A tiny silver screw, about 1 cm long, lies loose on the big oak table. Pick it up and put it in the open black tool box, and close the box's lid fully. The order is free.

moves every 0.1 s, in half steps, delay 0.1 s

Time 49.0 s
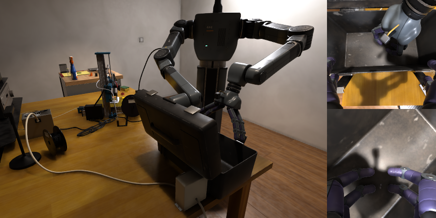C521 R530626430526596486484490402029t522476656i522524656m478524655r478476656e499530542 L556593440465591479448500586151t522614655i522384659m478384659r478616659e668501502

hold
Rm500502501
Rr500488507
hold
hold
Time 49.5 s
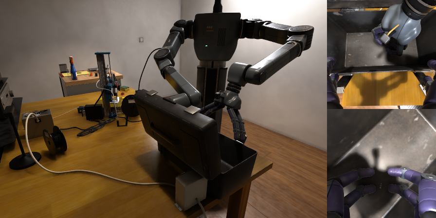C521 R530626430526596486484490402029t522476656i522524656m478524656r478476656e499530542 L556593440465591479448500586151t522614655i522384659m478384659r478616659e668501502

hold
Rm500501501
hold
hold
hold
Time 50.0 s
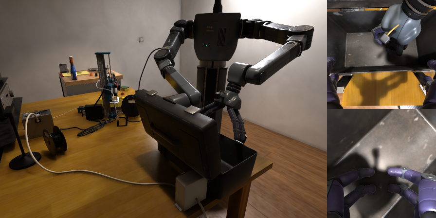C521 R530626430526596486484490402029t522476656i522524656m478525656r478476656e499530542 L556593440465591479448500586151t522614655i522384659m478384659r478616659e668501502

hold
hold
hold
Rm500500499
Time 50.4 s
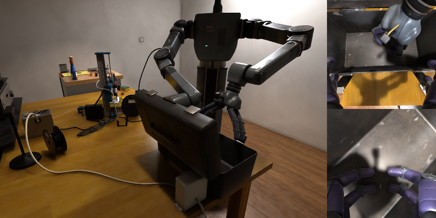C521 R530626430526596486484490402029t522476656i522524656m478525657r478476656e499530542 L556593440465591479448500586151t522614655i522384659m478384659r478616659e668501502

hold
hold
hold
hold
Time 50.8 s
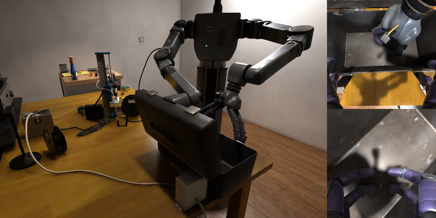C521 R530626430526596486484490402029t522476656i522524656m478524656r478476656e499530542 L556593440465591479448500586151t522614655i522384659m478384659r478616659e668501502

hold
hold
hold
hold
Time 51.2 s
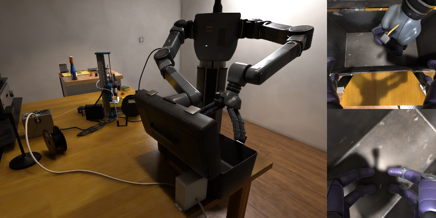C521 R530626430526596486484490402029t522476656i522524656m478524656r478476656e499530542 L556593440465591479448500586151t522614655i522384659m478384659r478616659e668501502

hold
hold
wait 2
Rm500501501
Rr500488508
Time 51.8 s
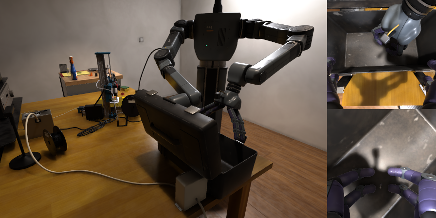C521 R530626430526596486484490402029t522476656i522524656m478524656r478476656e499530542 L556593440465591479448500586151t522614655i522384659m478384659r478616659e668501502

hold
hold
hold
hold
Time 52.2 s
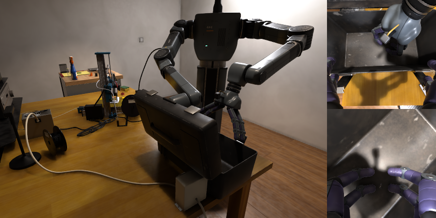C521 R530626430526596486484490402029t522476656i522524656m478524656r478476656e500530542 L556593440465591479448500586151t522614655i522384659m478384659r478616659e668501502

hold
Rr500487507
hold
hold
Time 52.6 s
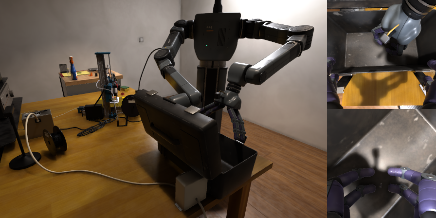C521 R530626430526596486484490402029t522476656i522524656m478524656r478476656e500530542 L556593440465591479448500586151t522614655i522384659m478384659r478616659e668501502

hold
Rm500500499
hold
hold
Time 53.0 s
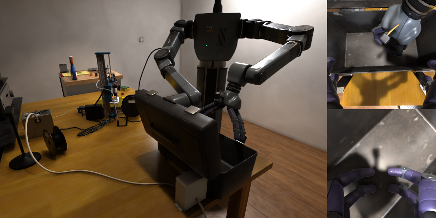C521 R530626430526596486484490402029t522476656i522524656m478524656r478476656e500530542 L556593440465591479448500586151t522614655i522384659m478384659r478616659e668501502

Rm500501500r500487506
hold
hold
hold
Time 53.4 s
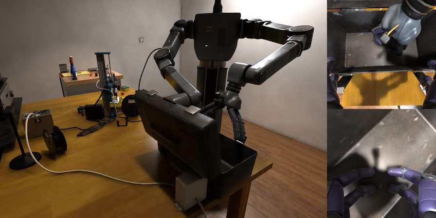C521 R530626430526596486484490402029t522476656i522524656m478523655r478476656e499530542 L556593440465591479448500586151t522614655i522384659m478384659r478616659e668501502

hold
hold
hold
Rm500502501
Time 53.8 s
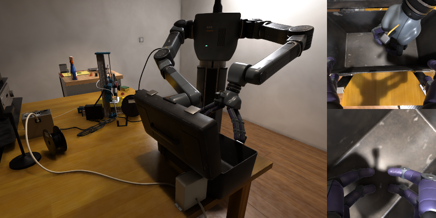C521 R530626430526596486484490402029t522476656i522524656m478523655r478476656e499530542 L556593440465591479448500586151t522614655i522384659m478384659r478616659e668501502

hold
hold
hold
hold
hold
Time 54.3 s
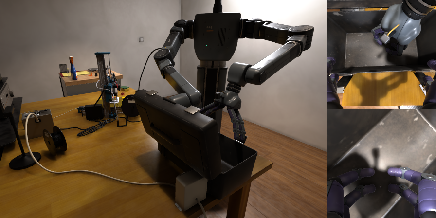C521 R530626430526596486484490402029t522476656i522524656m478524656r478476656e499530542 L556593440465591479448500586151t522614655i522384659m478384659r478616659e668501502

Rm500502500
Rr500488506
hold
Rr500488507
hold
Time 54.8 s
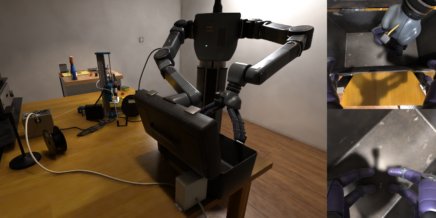C521 R530626430526596486484490402029t522476656i522524656m478524656r478476656e499530542 L556593440465591479448500586151t522614655i522384659m478384659r478616659e668501502

hold
hold
hold
Rm500501500
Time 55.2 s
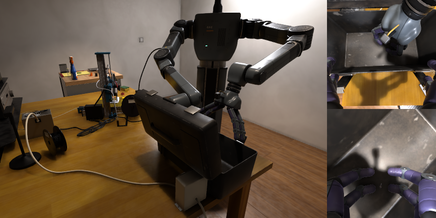C521 R530626430526596486484490402029t522476656i522524656m478524656r478476656e499530542 L556593440465591479448500586151t522614655i522384659m478384659r478616659e668501502

hold
hold
hold
hold
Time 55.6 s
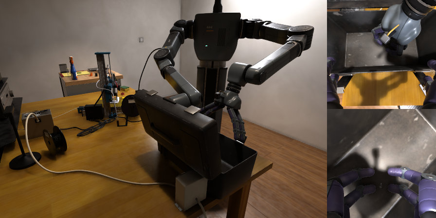C521 R530626430526596486484490402029t522476656i522524656m478524656r478476656e499530542 L556593440465591479448500586151t522614655i522384659m478384659r478616659e668501502

hold
hold
hold
hold
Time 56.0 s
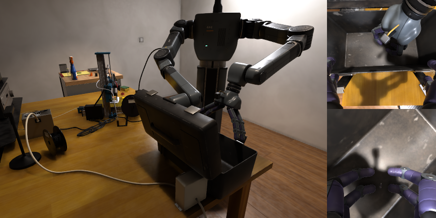C521 R530626430526596486484490402029t522476656i522524656m478524656r478476656e499530542 L556593440465591479448500586151t522614655i522384659m478384659r478616659e668501502

hold
hold
hold
hold
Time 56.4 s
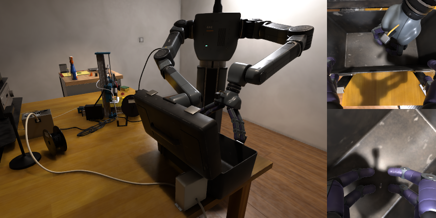C521 R530626430526596486484490402029t522476656i522524656m478524656r478476656e499530542 L556593440465591479448500586151t522614655i522384659m478384659r478616659e668501502

hold
hold
Rm500500499
hold
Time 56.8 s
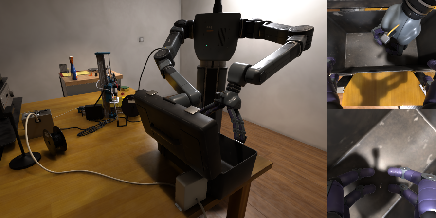C521 R530626430526596486484490402029t522476656i522524656m478524656r478476656e499530542 L556593440465591479448500586151t522614655i522384659m478384659r478616659e668501502

hold
Rm500501500
Rm500501501r500487508
hold
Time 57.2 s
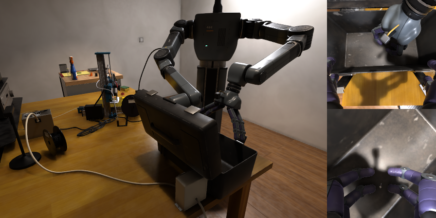C521 R530626430526596486484490402029t522476656i522524656m478524655r478476656e499530542 L556593440465591479448500586151t522614655i522384659m478384659r478616659e668501502

hold
hold
hold
hold
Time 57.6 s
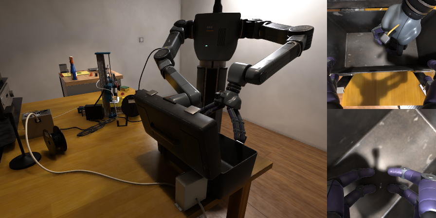C521 R530626430526596486484490402029t522476656i522524656m478524656r478476656e499530542 L556593440465591479448500586151t522614655i522384659m478384659r478616659e668501502

hold
hold
hold
hold
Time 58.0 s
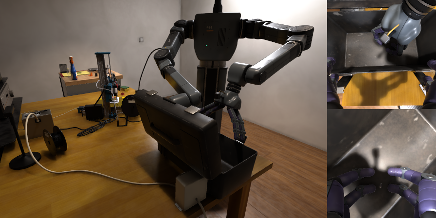C521 R530626430526596486484490402029t522476656i522524656m478524656r478476656e499530542 L556593440465591479448500586151t522614655i522384659m478384659r478616659e668501502

hold
Rm500502500r500488507
Rm500502501
hold
R497514505 L498496496
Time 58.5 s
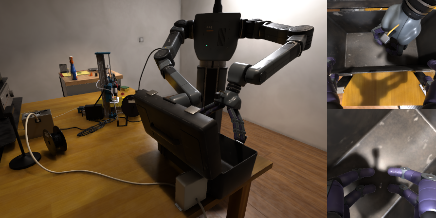C521 R530626430526596486484490402029t522476656i522524656m478524656r478476656e499530542 L556593440465591479448500586151t522614655i522384659m478384659r478616659e668501502

R500500507 L498480496
R503484509t500494500i500507500m500509499r500480505 L500460500
R508466510t500488505i500515510m500518509r500470511e462490513 L509442508
R510442507t500485514i500519518m500518517r500470515 L524434504
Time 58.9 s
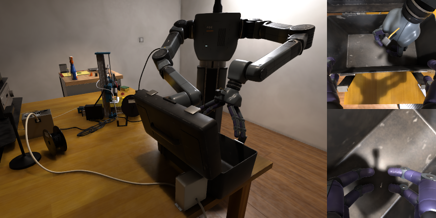C521 R531624431526595486483490402034t522473656i522526656m478529657r478463662e494530544 L556587439465591479448500586151t522614655i522384659m478384659r478616659e670497503

R506418502t500486517i500514516m500512516r500492512 L542442485498502499500
R506406499i500508509m500505509r500507505 L557460461
R504402498i500502503r500514500 L567484444
R502400497m500500501e475464498 L572500432501500503500
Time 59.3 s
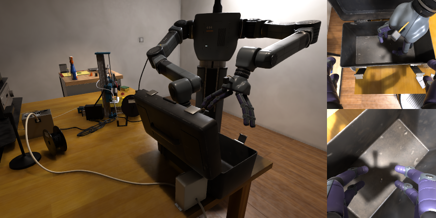C521 R532605432527595485483489402068t522457674i522544673m478545674r478449675e486524545 L566576434465591478449501586151t522614655i522384659m478384659r478616659e678495505

R502400497r500504500e478458493 L574506432502498504500
R501400496501502503500t500499500 L578510434502496504500
R494408491501508510500 L580514438502494501500
R490416486499516516500 L581516441500492500500
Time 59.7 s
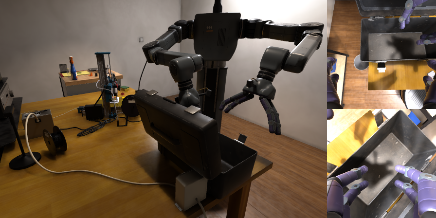C521 R532583431525596484481489402069t522456674i522545674m478545674r478455674e482516544 L583578419463591479448498585151t522614655i522384659m478384659r478616659e681498507

R489420481498522521500 L581516444500492500500
R487422477496524524500 L583518447498494499500
R486420474495524526500 L581516451497496498500
R485422476493524524500e521454473 L574518461497496498500
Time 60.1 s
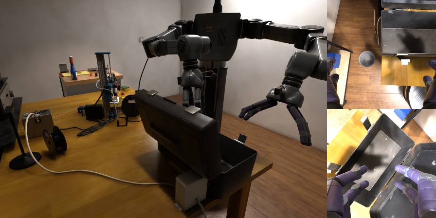C521 R529565426506598479468482407069t522456674i522545674m478545674r478455674e485508539 L602581407465591478444498583151t522614655i522384659m478384659r478616659e683501508

R485424473492524523500 L555512472
R478430471492524523500 L533506483
R477438470490526522500 L512502493
R473446468487526520500
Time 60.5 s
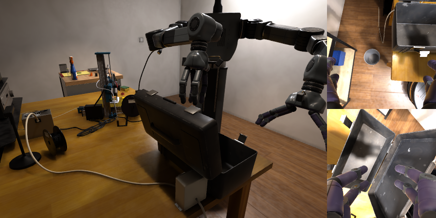C521 R524548419484595474455470416069t522456674i522545674m478545674r478455674e491499534 L612584401465591476443499582151t522614655i522384659m478384659r478616659e684503509

R471456468486526517500
R466468468484528516500
R461482464484528513500
R454498464485528512500
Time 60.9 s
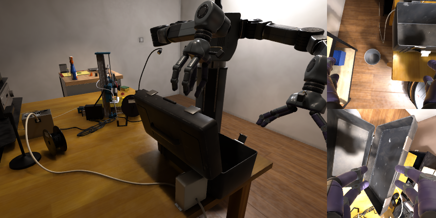C521 R516539412466589470443455431069t522456674i522545674m478545674r478455674e498495530 L612584401465591476443500582151t522614655i522384659m478384659r478616659e684503509

R450510467483528511500
R452520471483524508500 L500500500
R461524479488516504500e508506498
R476518486492510502500e504502501 Le500492500
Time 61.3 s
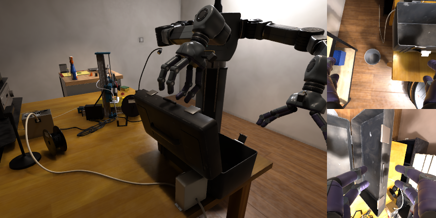C521 R505542405455583468434445449069t522456674i522545674m478545674r478455674e503496529 L612584401465591476443500582151t522614655i522384659m478384659r478616659e684503509

R489508495
hold
hold
hold
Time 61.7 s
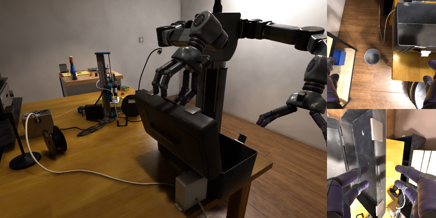C521 R503543404453582467433443453069t522456674i522545674m478545674r478455674e503497529 L612584401465591476443500582151t522614655i522384659m478384659r478616659e684502509

R491516496
R481534489
R477546484
R476550482
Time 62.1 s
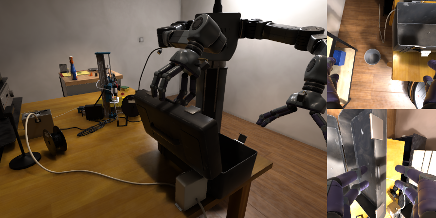C521 R500548402453582468433443452069t522456674i522545674m478545674r478455674e505499528 L612584401465591476443500582151t522614655i522384659m478384659r478616659e684502509

R481550485
R490544493497500501500
R514526512
R534508528
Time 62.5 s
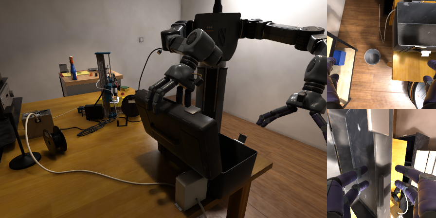C521 R497559400453582467433443453069t522456674i522545674m478545674r478455674e507503528 L612584401465591476443500582151t522614655i522384659m478384659r478616659e684502509

R548494537499500502500e463504512
R555484539e469498510
R563478542e474496509
R565478543499500502500i500498500m500498500
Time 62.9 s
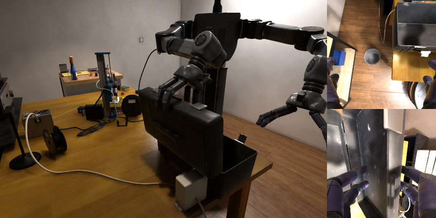C521 R508557408453581466434442453071t522456674i522546674m478546674r478455674e499503531 L612584401465591476443500582151t522614655i522384659m478384659r478616659e684502508

R564480545
R563484547499502504500i500498500m500498500
R564486545496502509500i500498500m500499500
R566492545492500512500i500499500
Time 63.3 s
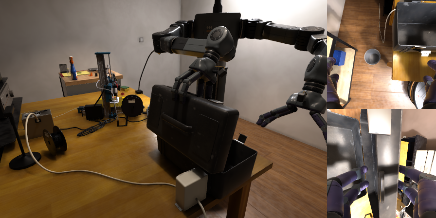C521 R522553418450579464435439455070t522456674i522545674m478545674r478455674e497505532 L612584401465591476443500582151t522614655i522384659m478384659r478616659e684502509

R565506543492500512500e508508498
R562524544495500511500
R559536542495500511500
R554544538493502510500
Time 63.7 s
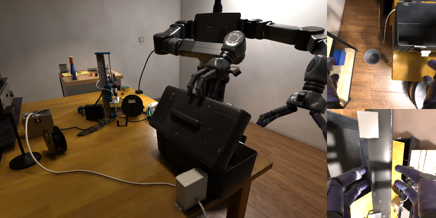C521 R537555427444572460441431458070t522455674i522544675m478545674r478455674e500508532 L612584401465591476443500582151t522614655i522384659m478384659r478616659e684502509

R549550535493502510500
R544560532493500510500e524526499
R535566526493500510500e527526499
R529568522493500510500t500502500e532530500
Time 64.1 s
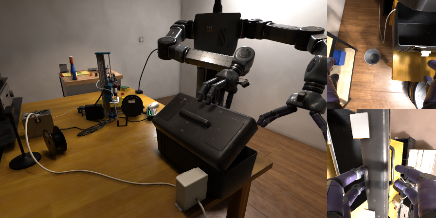C521 R547567435438565456447424463071t522454674i522544675m478544674r478455674e506515532 L612584401465591476443500582151t522614655i522384659m478384659r478616659e684502508

R525568519493500510500e531534504
R522564517494500508500e528530504
R520546516497498505500t500503500e521518502
R522526514e512512503
